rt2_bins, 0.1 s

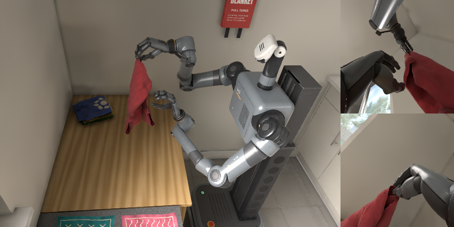R 593 -163 570, 76 5 -65, 65 4 76, 0, tips 17 41 124, 24 57 124, 6 56 125, -13 50 121. L 522 -96 382, 98 1 21, 21 -1 -98, 42, tips 17 -18 123, 26 -76 125, 6 -76 125, -15 -76 121. Base. Camera 650 901 1156, -15 -75 -65, -99 14 8

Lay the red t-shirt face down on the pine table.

0 128 128 128 128 128 128 255 128 128 128 128 128 128 128 128 128 128 128 128 129 120 130 128 118 128 144 128 128 128 128 128 128 128 128 128 128 128 128 128 128 128
